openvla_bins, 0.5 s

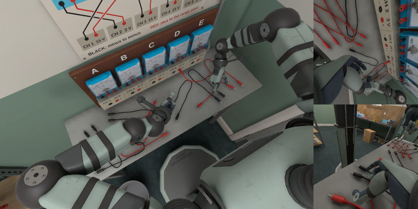R 328 -83 818, 48 62 62, -67 72 -19, 43, tips 13 2 99, 13 78 100, 5 37 62, -9 34 56. L 65 -37 656, 53 -76 37, 7 -40 -92, 11, tips 14 -23 90, 15 -56 91, 5 -36 63, -9 -34 55. Base. Camera 762, -1 -38 -93

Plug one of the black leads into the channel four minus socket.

134 131 128 136 129 108 139 128 128 128 128 128 128 128 128 128 128 128 128 128 128 128 128 128 128 35 128 128 128 128 128 128 128 128 128 128 128 128 128 128 128
